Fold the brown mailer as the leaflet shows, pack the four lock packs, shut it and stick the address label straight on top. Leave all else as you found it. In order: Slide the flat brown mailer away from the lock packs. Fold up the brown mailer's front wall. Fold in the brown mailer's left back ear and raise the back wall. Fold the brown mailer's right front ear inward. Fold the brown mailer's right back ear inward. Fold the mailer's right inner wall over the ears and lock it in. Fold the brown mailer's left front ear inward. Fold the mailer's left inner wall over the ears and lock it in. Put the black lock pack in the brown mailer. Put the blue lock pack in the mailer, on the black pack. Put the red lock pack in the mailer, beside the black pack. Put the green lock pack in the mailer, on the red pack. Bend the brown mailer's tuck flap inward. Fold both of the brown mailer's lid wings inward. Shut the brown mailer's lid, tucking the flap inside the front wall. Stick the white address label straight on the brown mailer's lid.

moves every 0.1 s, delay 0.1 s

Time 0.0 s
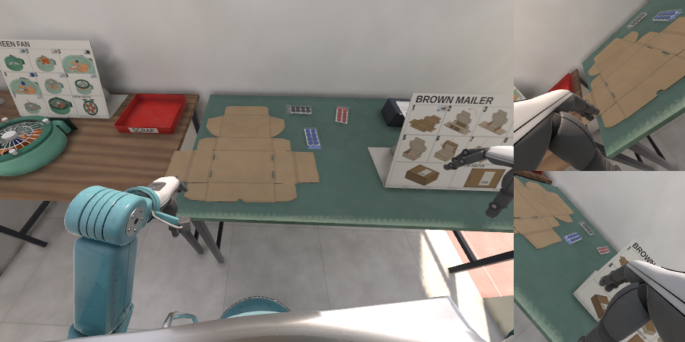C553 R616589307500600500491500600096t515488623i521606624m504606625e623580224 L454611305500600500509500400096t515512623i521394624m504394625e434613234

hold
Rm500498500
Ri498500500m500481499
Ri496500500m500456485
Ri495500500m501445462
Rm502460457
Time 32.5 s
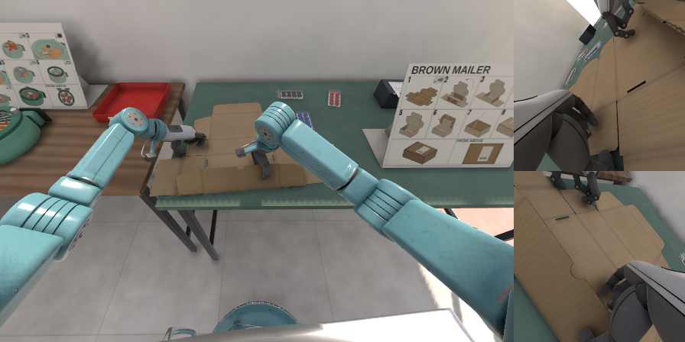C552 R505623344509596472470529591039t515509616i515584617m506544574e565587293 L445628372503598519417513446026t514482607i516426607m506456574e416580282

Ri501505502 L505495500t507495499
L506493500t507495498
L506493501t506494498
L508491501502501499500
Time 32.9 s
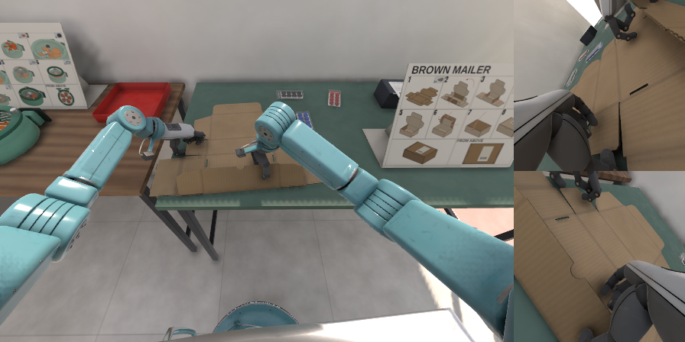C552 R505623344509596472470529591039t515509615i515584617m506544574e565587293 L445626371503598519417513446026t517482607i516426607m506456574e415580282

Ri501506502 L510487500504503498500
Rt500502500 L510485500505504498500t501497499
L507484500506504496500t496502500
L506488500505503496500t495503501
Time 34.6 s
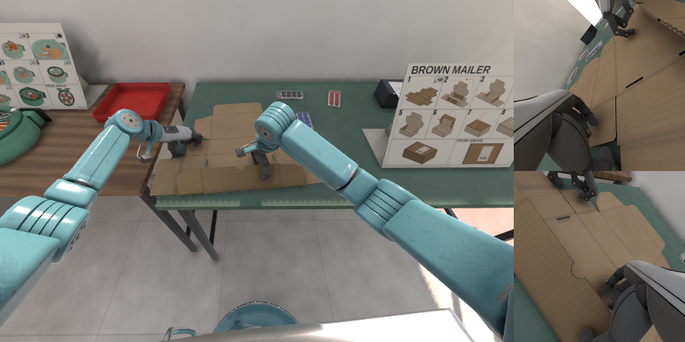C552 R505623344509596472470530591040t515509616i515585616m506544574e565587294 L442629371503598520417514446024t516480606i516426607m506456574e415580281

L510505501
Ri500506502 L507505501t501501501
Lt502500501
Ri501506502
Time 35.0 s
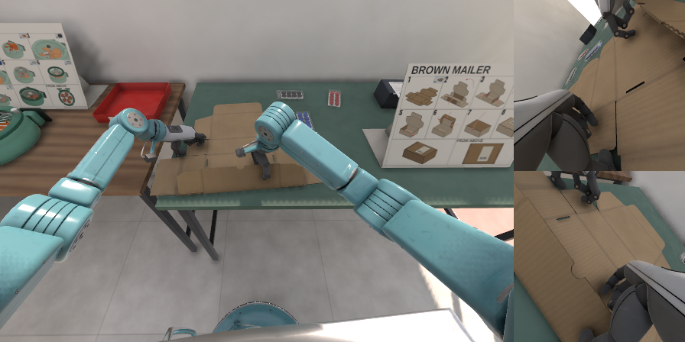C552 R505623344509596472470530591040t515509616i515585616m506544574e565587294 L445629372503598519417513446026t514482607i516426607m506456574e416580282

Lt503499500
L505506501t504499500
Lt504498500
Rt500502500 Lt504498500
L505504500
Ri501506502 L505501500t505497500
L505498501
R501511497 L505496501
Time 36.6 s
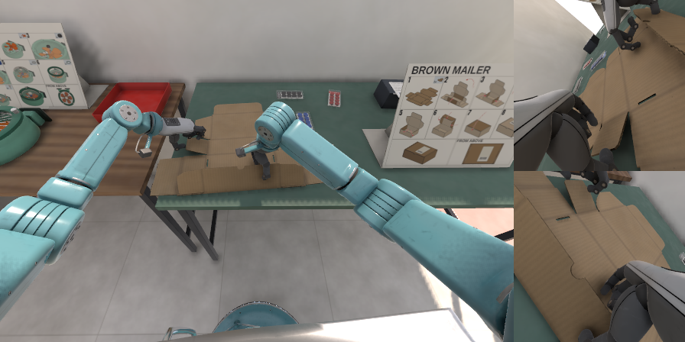C552 R505623344509596472471530591040t515509616i515584617m506544574e565587294 L448619372507596527415520452024t517480606i516426607m506456574e413580281

Ri501508502 L508503500
hold
Lt505499500
Lt504500501
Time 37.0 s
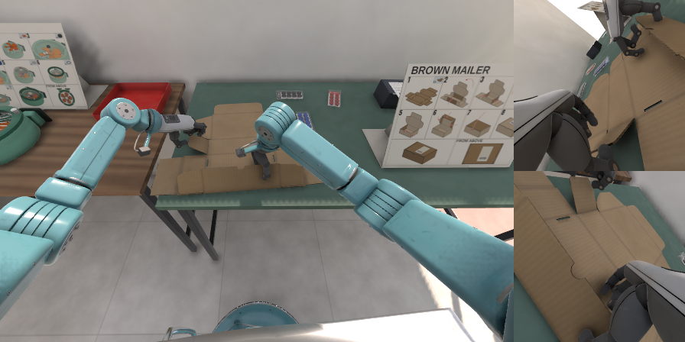C552 R505623344509596472471529591040t515509616i515584617m506544574e565587294 L448617372509596528414522453021t518477604i516426607m506456574e413580281

Rt500503500 L507506500500500499500
Ri501509502 L511500500501501498500t503501501
L515494500503503497500t503501502
L518492500505504497500
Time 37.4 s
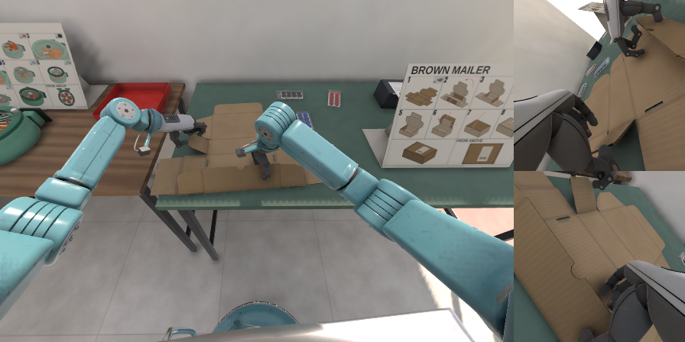C552 R505623344509596472471529591040t515509616i515584617m506544574e565587294 L449616372510595528414523454022t518478605i516426607m506456574e413580280

L520494500506505497500t503501502
L524497500507507496500t503501502
L529500502508508495500t503502502
L530508502508507495500
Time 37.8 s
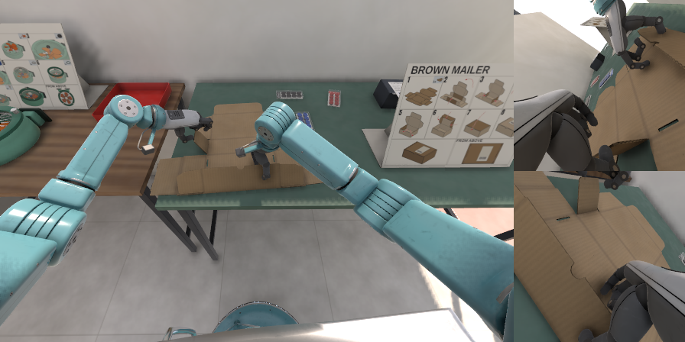C552 R505623344509596472471529591040t515509616i515585617m506544574e565587294 L458610373518591537412531465022t518479605i516426607m506456574e415582281

L528517503507506495500t502503503
L525524503504504495500t501505503
L524517504504503494500t500503501
L521520503503502495500
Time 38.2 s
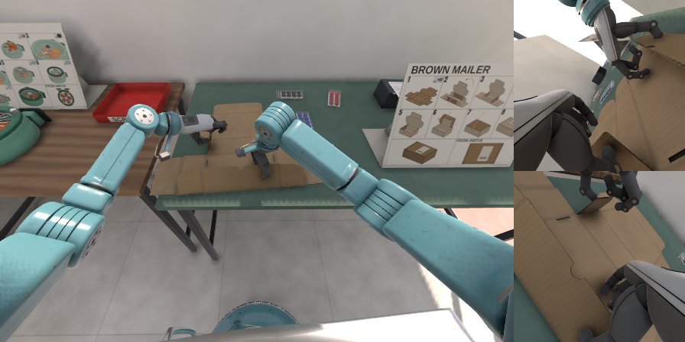C552 R505623344509596472470529591040t515509616i515584617m506544574e565587293 L470615373527586543412540474025t520481607i516426607m506456574e423585280

L517521503502501496500t499501500
L510514502
Ri501509501 L504506501
Lt500499500
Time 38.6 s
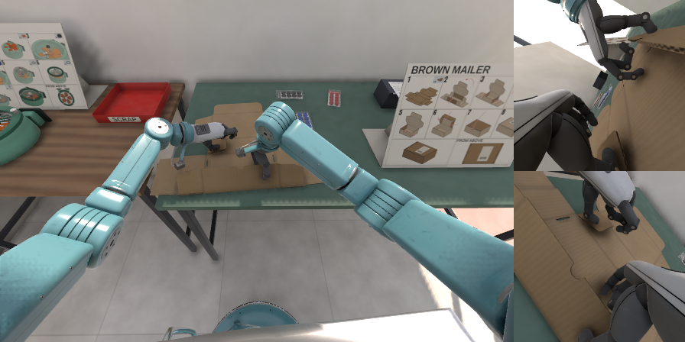C552 R505623344509596472470529591040t515509616i515584617m506544574e565587293 L476621374531584544414544477026t519482607i516426607m506456574e427587281

L499500501500501501500t500499499
Rt500503499 L494489501499502506500
Ri501509501 L488476500498503512500t500499499
L484470500498503515500
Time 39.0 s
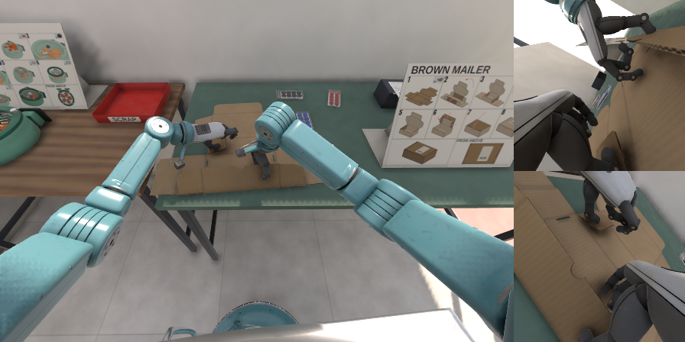C552 R505623344509596472470530591039t515509616i515584617m506544574e565587293 L474618374527586543411539478025t518481607i516426607m506456574e424584282

L482472500497503516500t498499500
L479475501497504516500
Rt500502500i501509502 L475478502497504515500
L473482502497504515500
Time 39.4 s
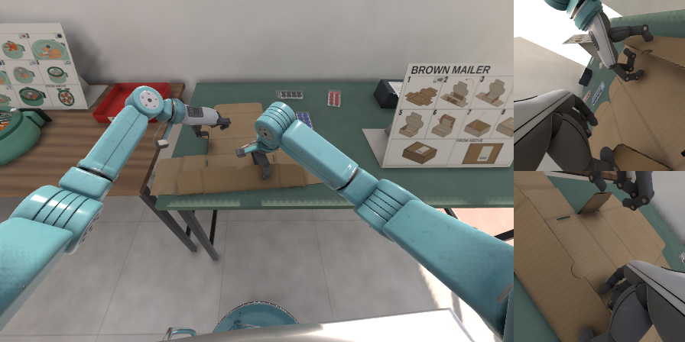C552 R505623344509596472470529591039t515510615i515585616m506544574e565587293 L467608373511591540404519481024t517481606i516426607m506456574e419577285

L473485502498503515500
L483491502498502509500
L494497502499501503500
hold
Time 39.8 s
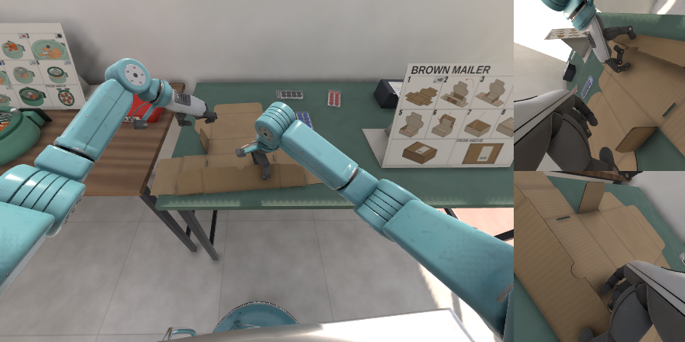C552 R505623344509596472470529591040t515509615i515584616m506544574e565587293 L456601373495593537401501485024t517480606i516426607m506456574e416569289

L500502501
hold
Ri500510502 Lt498486501i504506503m500503503
Rt499502500 Lm500497508
Lt498489501i503506503m499497509
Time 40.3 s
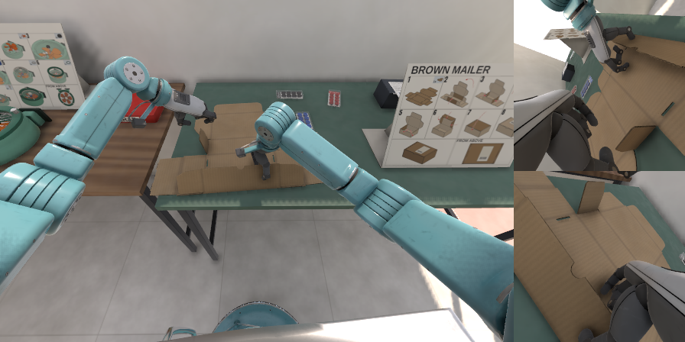C552 R505623344509596472470529591040t515509615i515584616m506544574e565587293 L456601373495593537401500486015t515474607i519429609m506458576e416569289

Lt499496501i502507502m499496509
Lt498499502i501507502m499495509
Lt498500503i500507502m500494509
Lt498501504i500506502m500494509
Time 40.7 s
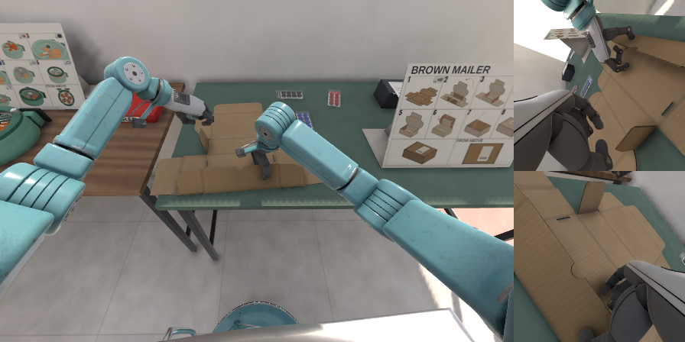C552 R505623344509596472470529591040t515509616i515584617m506544574e565587293 L456601373495593537401500486007t514467609i521436612m505453587e416569289

Rt500502500 Lt498502505i500503502m500493508
Lt498503505i500500503m500493508
Lt498503505i500497503m500494507
Lt499503504i500497503m500497506
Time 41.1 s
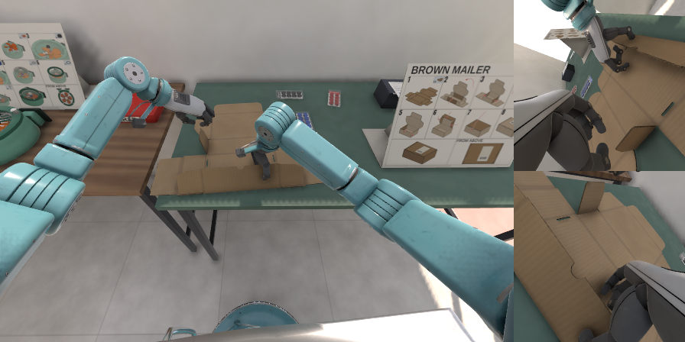C552 R505623344509596472470529591040t515509616i515584617m506544574e565587293 L456601373495593537401500486011t511469615i521441615m505444598e416569289

Ri501510502 Lt499503503i500496503m500498505
Lt499503503i500497503m500498505
L500503502t499503503
L504515504t499504503i500498502m500499503
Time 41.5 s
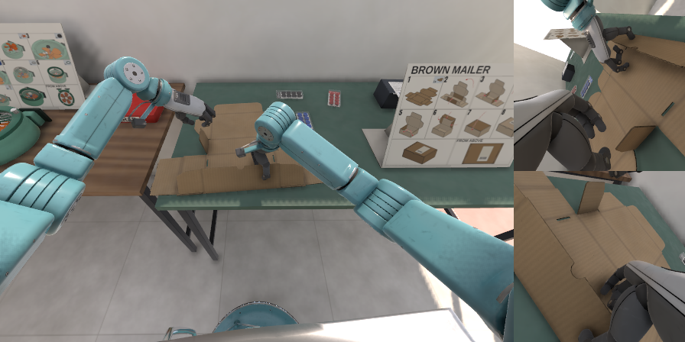C552 R505623344509596472470529591040t515509616i515584617m506544574e565587293 L456601373495593537401500486020t509473620i521436620m505440607e416569289

L507527505500501500500t499504503i500497502m500499503
L506535504t499504502m500499503
L502533503500501500500i500497502m500498503
L500522502i500497501m500498503
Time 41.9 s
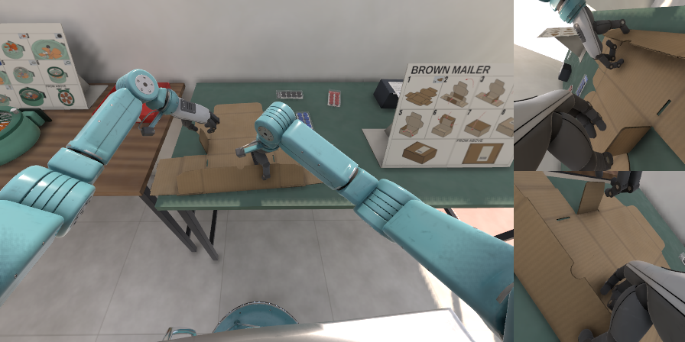C552 R505623344509596472470529591040t515509616i515584617m506544574e565587293 L458612375495593537401500487027t508478623i521433622m505439611e421572289

Li500497501m500498503
Li500497501m500498503
Rt500503500 L500501501m499498503
Li500498501
Ri501511501 Lt500494501i501505501m500506500
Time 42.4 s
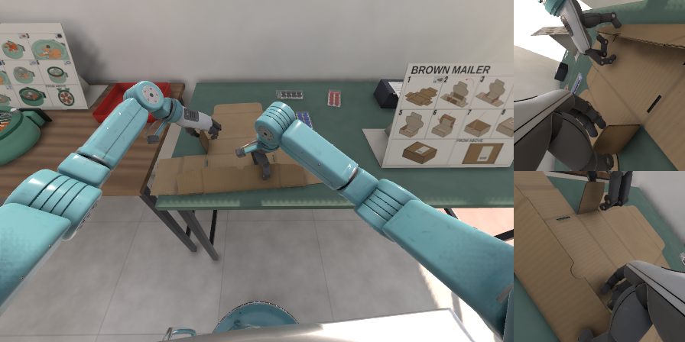C552 R505623344509596472470529591040t515509616i515584617m506544574e565587293 L458615375496593537401500487032t507479623i521428624m504435616e421573289

Lt502485498i501510498
Lt503484498i501510498m500507498
Lt503484496i500510497m500507498
Lt503486497i499509497m500507497
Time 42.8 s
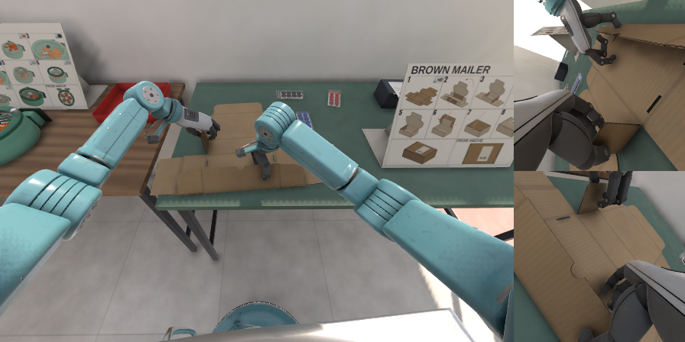C552 R505623344509596472470529591040t515509616i515585617m506544574e565587293 L458615375495593537401500487010t509465622i522438623m504442615e421573289

Lt503488497i499509496m500506497
Lt504488497i499509496m500507497
Lt505486495i499509495
Li499509495
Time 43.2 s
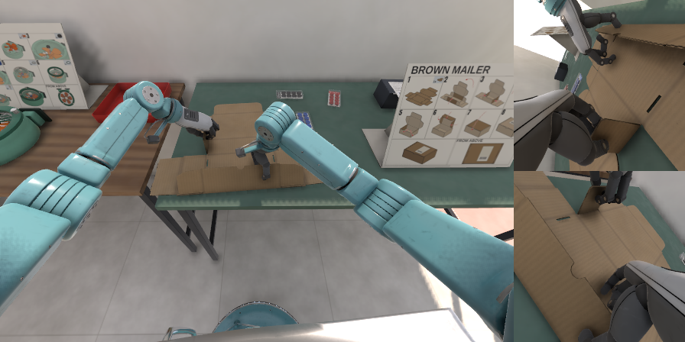C552 R505623344509596472470530591040t515509616i515585617m506544574e565587293 L458615375495593537401500487000t511460622i521447620m504446614e421573289

Li499509495
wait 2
L501497495498500500500
L502494489497500500500
Ri500511502 L503494485496500499500
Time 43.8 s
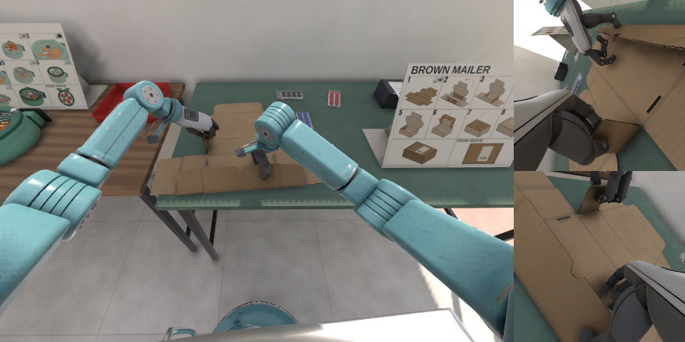C552 R505623344509596472470530591040t515509616i515584616m506544574e565587293 L458615374495593537401500487000t511460622i521448619m504446615e420573288

L503496483495500499500
L504498483494499499500
R501511498497500498500t500503499 L505500483493498499500
L507503482493495498500e492504494
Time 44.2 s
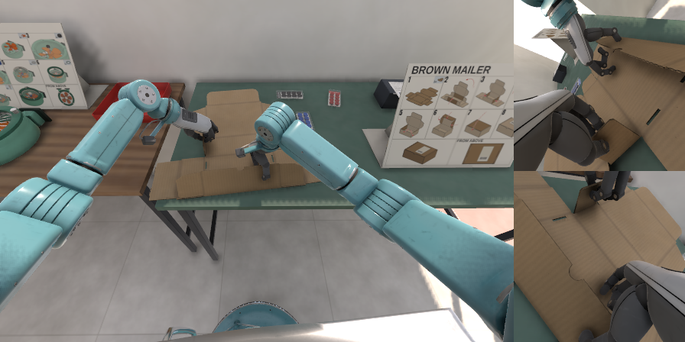C552 R504623344509595472470530591039t514509616i516583617m506544574e565587293 L460612366495595530401500485000t510462622i521448619m504447614e416575285

Rt501503499 L508506482493492498500e492507492
Ri498513501 L509510483493489498500
L510514485493486498500
Rt502503500i498514501 L511517486494483498500
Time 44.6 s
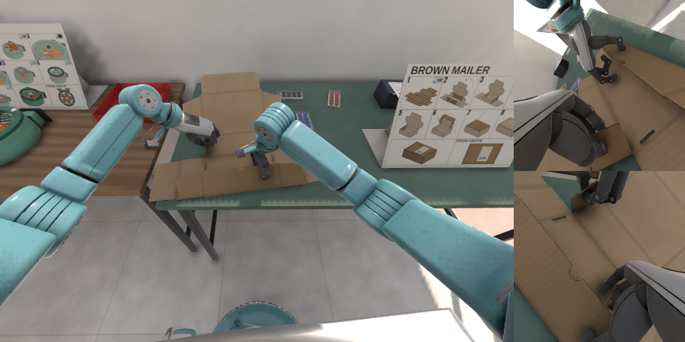C552 R504623344509596472470530591039t514509615i516583617m506544574e565587293 L462613360494597523404501472000t508462622i521448619m504447614e413579282

L510520488494483498500
L506524493496489499500
L503527497
L500529499i499507496
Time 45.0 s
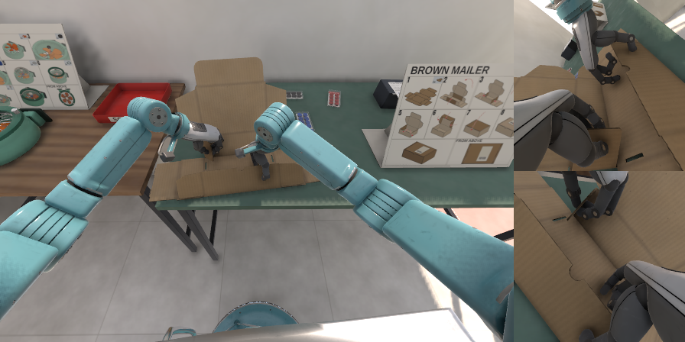C552 R504623344509596472470530591039t514509616i516584617m506544574e564587294 L466617357492598517411501454000t510462622i521447619m504447614e414583279

Rt502502500 L498530501
Ri498513501 L497529502t501485495i500509496
Ri498513500 L497527502t498489496m500502499
Rt502502500 L497522502
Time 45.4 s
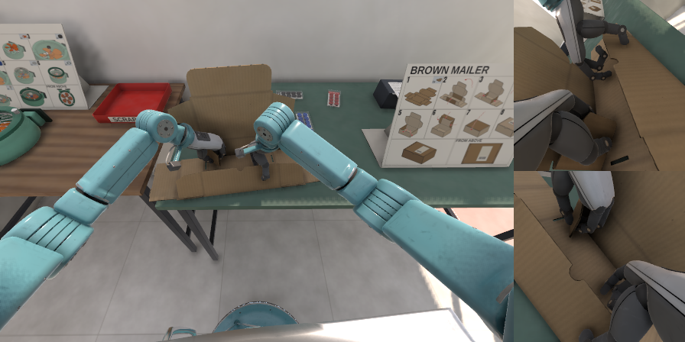C552 R504623344509596472469530591040t515509616i515585617m506544574e564587294 L466624356493598517411501454000t517460622i521445619m504450612e415585278

Ri498513500
hold
Ri498512501
Lt498493498
R501506503501500499500t502498507i499519507
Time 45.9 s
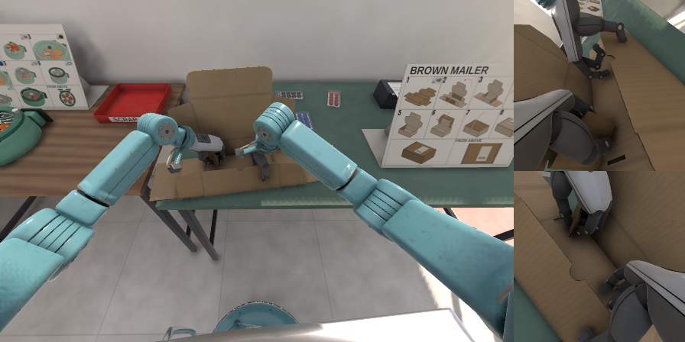C552 R504623344509595472469530590040t515509616i515585616m506544574e564587294 L466625356493598517411501455000t516461622i521445619m504450612e415586278

R499495507507497502500t496491510i499523506
R498490507511495504500t500491508i501519504 Li500505498
R497488503513492505500t501497503i502505500
R497486497513490505500t503501501i501492502
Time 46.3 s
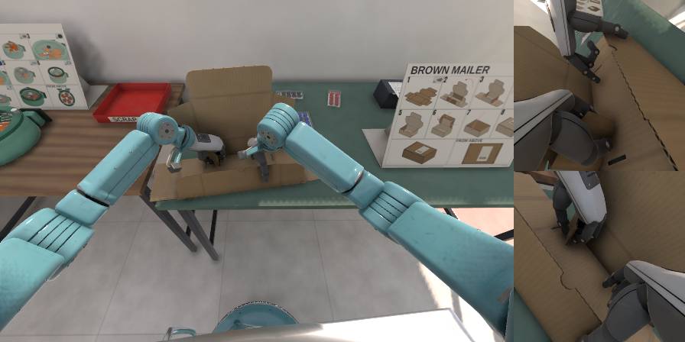C552 R504619346506599485464517592063t515497625i515606623m506544574e567588293 L466624356493598517411501455000t517461622i521445619m504451612e415585277

R497487493512488506500t503503500i500491502
R498488492511488507500t500503500i500494501
R499489490511488507500i500497500
R501491488511488507500t498502499
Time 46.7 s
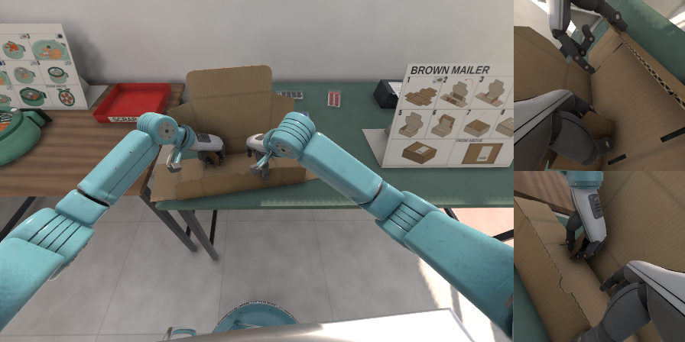C552 R502613343498600503448496586057t518498625i515597625m506544574e576591289 L466625356493598517411501455000t517461622i521445619m504451612e415585277

R503494486510487508500t498501499
R506495486509487509500t497500499e533501483
R509497488507486510500t498499500
R511498489505484510500t499498500
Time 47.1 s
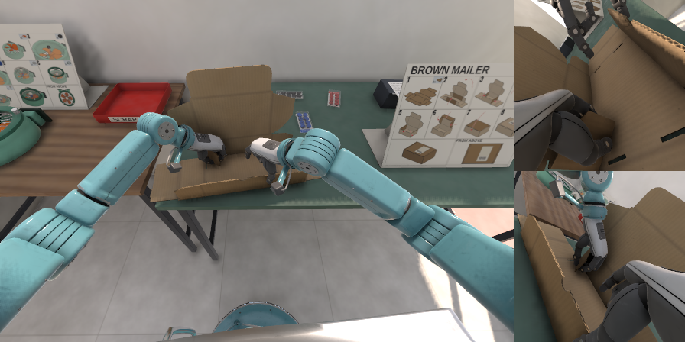C552 R504609336482597518434475570055t515499624i515596625m506544574e591592281 L466625356493598517411501455000t517461622i521445619m504451612e415585277

R512499490504483510500
R513500491504484510500
R514501491503484510500
R514502491503484510500
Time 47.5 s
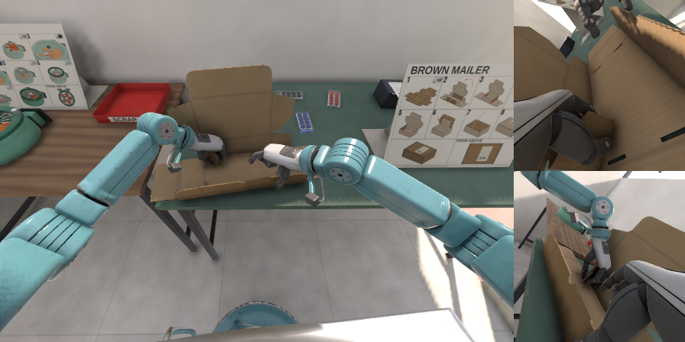C552 R508608332466592518424462553057t515498624i515596625m506544574e602589276 L466625356493598517411501455000t517461622i521445619m504451612e415585277

R515503493504484510500
R514504496504486509500
R511504498503489508500
R507504499502491506500
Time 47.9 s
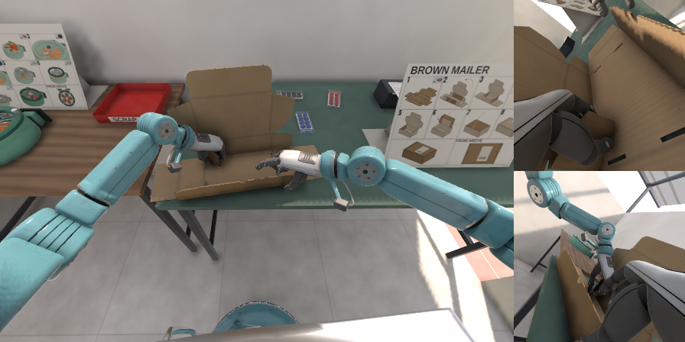C552 R514609328451586515421449534057t515498624i515596625m506544574e614580273 L466625356493598517411501455000t517461622i521445619m504451612e415585277

R506505499502492505500
R508506498502490506500
R512507496503487508500
R514507496504484510500
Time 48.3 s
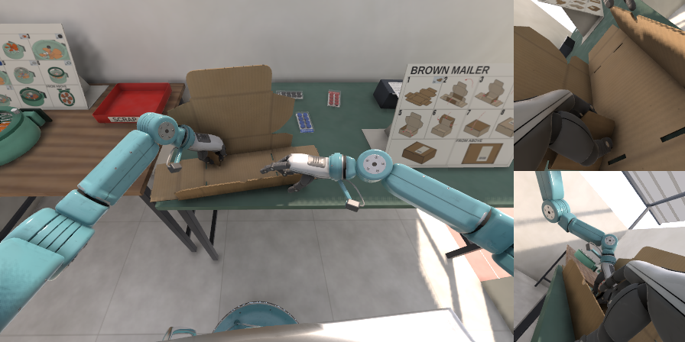C552 R518611326440580510422440519057t515498624i515596625m506544574e614584268 L466625356493598517411501455000t517461622i521445619m504451612e415585277

R515508496505484510500
R515507505504485508500
R516505520501487504500
R511503533500489501500
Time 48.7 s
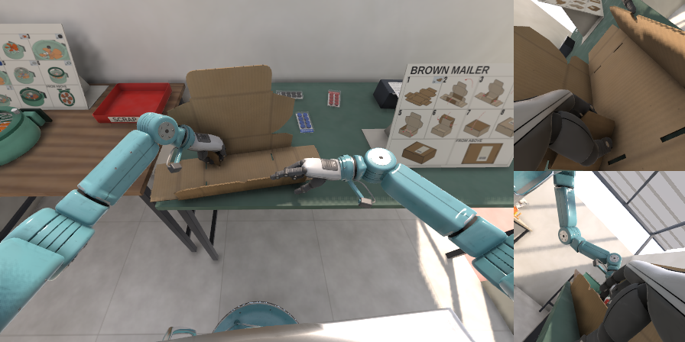C552 R524612328430572500428430499057t515498624i515596625m506544574e608588270 L466625356493598517411501454000t517461622i521445619m504451612e415585278

R502503538500490500500
R490502537500491499500
R480502534499491499500
R472502526499491499500
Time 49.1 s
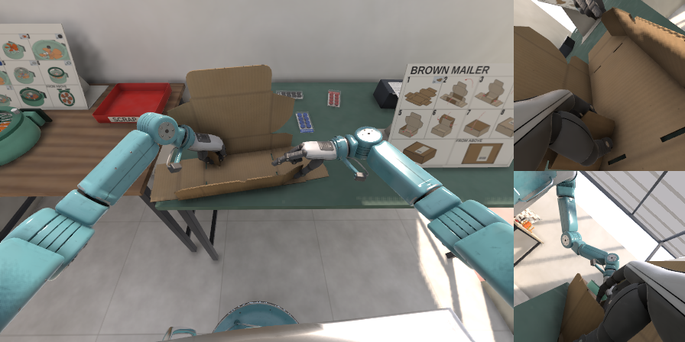C552 R522613341431571490429430489057t517498624i515596625m506544574e592586287 L466625356493598517411501454000t517461622i521445619m504451612e415585277

R465501516500492500500
R463502505500492500500t498500500
R463502494500491501500
R468502484499490501500e483501504
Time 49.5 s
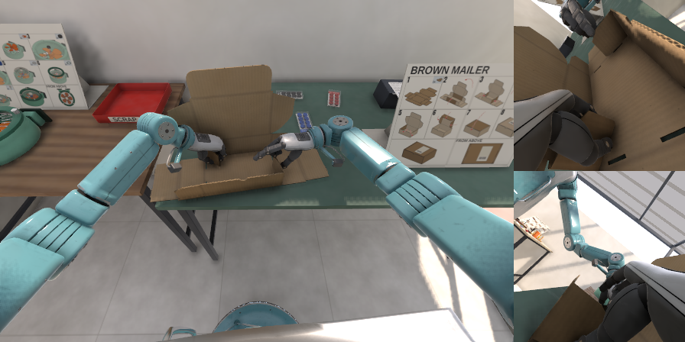C552 R509612344432571482432429482058t516496624i515596625m506544574e579583295 L466625356493598517411501454000t517461622i521445619m504451612e415585277

R475501474499490501500t498502501e495506497
R484501476499492501500e501508494
R492501487t500503501e501505496
hold
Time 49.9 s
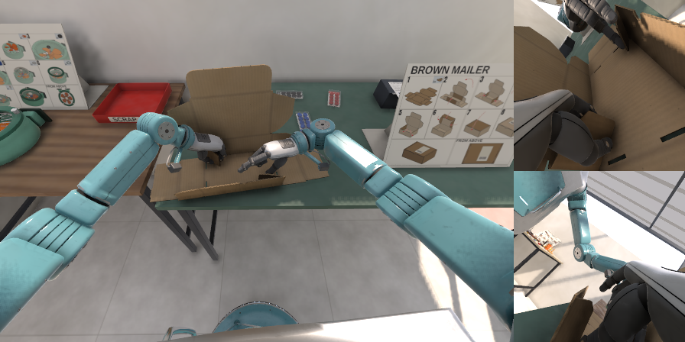C552 R500612333434570473435428474057t513497625i515596625m506544574e575585294 L466624356493598517411501455000t517461622i521445619m504450612e415585277

hold
R503502509500503500500t502502500
R508501521500509499500
R514500528500513498500
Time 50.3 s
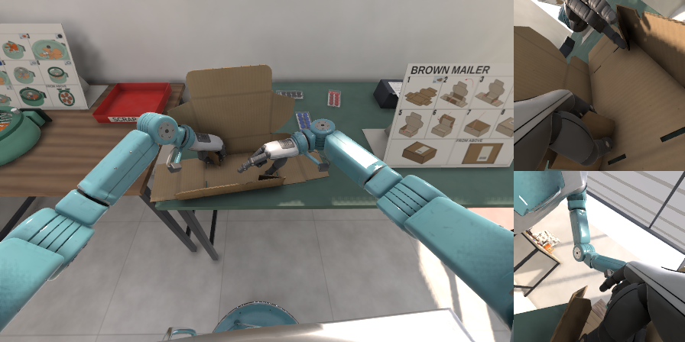C552 R500612335433570475435428476055t514499625i515596625m506544574e575585294 L466624356493598517411501455000t517461622i521445619m504450612e415585277

R519500526500514498500t502499499
R521500521501514498500
R523500516501515497500t500498500
R519500510500512498500
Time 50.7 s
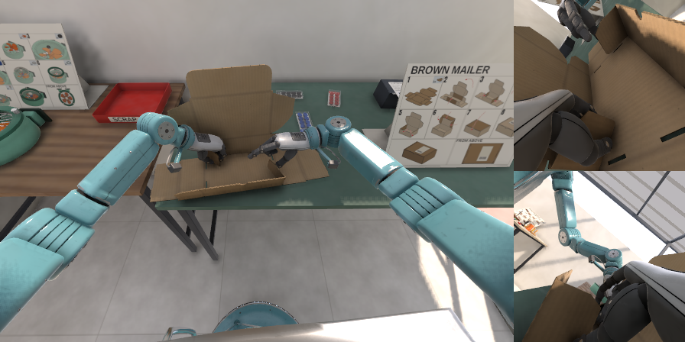C552 R510611346432573492428431491056t516499624i515596625m506544574e584585291 L466624356493598517411501455000t517461622i521445619m504450612e415585277

hold
R502501503
hold
hold
hold
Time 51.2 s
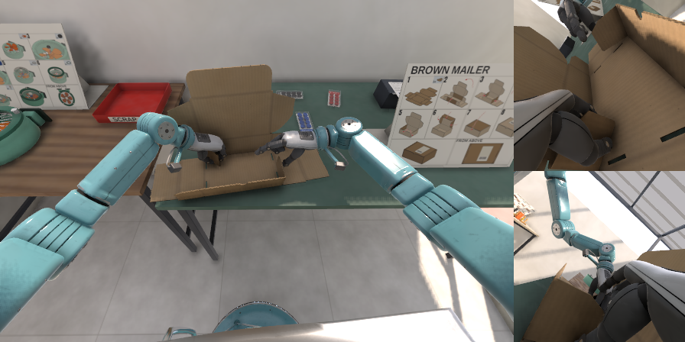C552 R512611347432573495427432494057t515497625i515596625m506544574e587586289 L466624356493598517411501455000t517461622i522445619m504450612e415585277

hold
R499502503
R499503504
hold
hold
R499502502
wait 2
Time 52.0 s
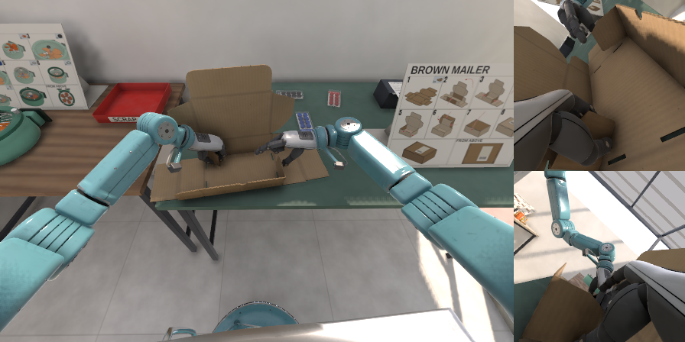C552 R512611347432573495427432494057t515497625i515596625m506544574e587586290 L466624356493598517411501455000t517461622i521445619m504450612e415585277

R505499496500506495500
R509496489500512492500e539500478
R510494485499515491500
R507495484499515492500
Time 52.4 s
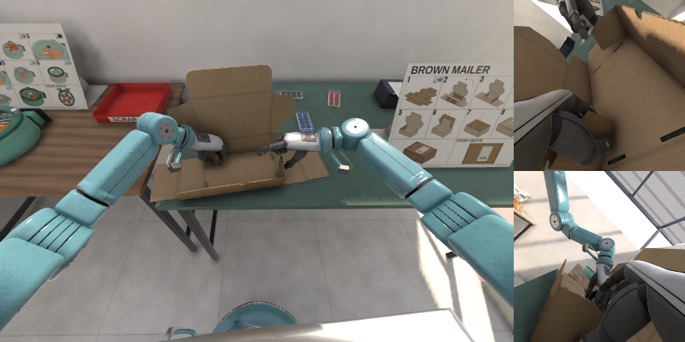C552 R515610344438578503422437503057t515498625i515596625m506544574e594586285 L466624356493598517411501455000t517461622i521445619m504450612e415585277

R504497482499515492500
R502498480498515493500
R500498479498515493500
R499498480498515494500
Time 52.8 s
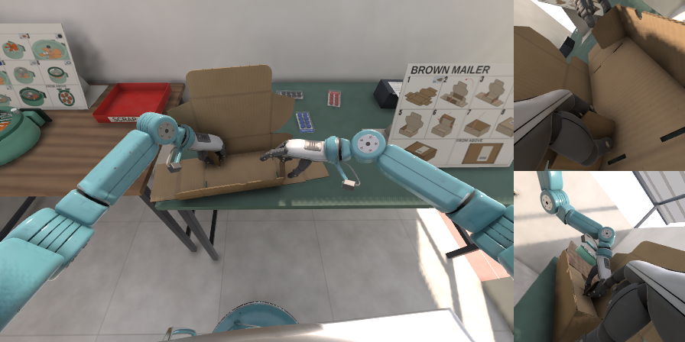C552 R517609335451586515418449524057t515498625i515596625m506544574e612579275 L466624356493598517411501455000t517461622i522445619m504450612e415585277

R498498487498513497500
R496499494499510499500
R495501498499508500500e501503496
R494501499499509500500e497508495
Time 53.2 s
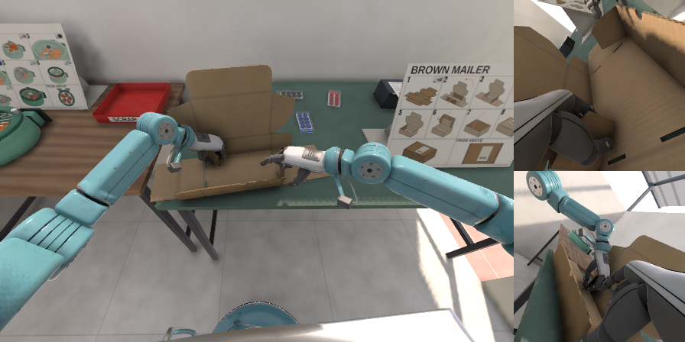C552 R516608331456587521421451538057t515498625i515596625m506544574e616577273 L466624356493598517411501455000t517461622i522445619m504450612e415585277

R487501499499512499500
R481501501500515500500
R484501508501512501500
R492501515501508501500
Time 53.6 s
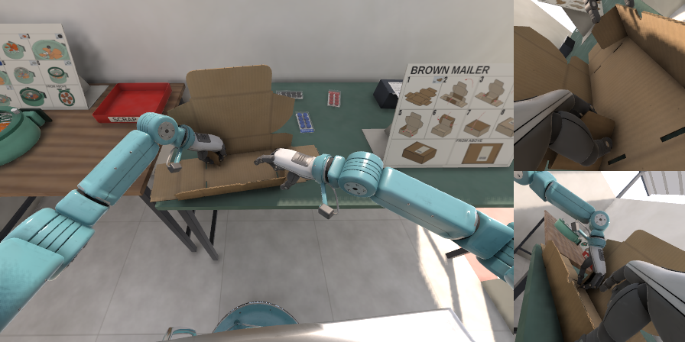C552 R511608330460587528428451550057t515498625i515596625m506544574e611585270 L466625356493598517411501455000t517461622i522445619m504450612e415585277

R495501517500505500500
R496501515500503500500
R497501511501502501500
hold
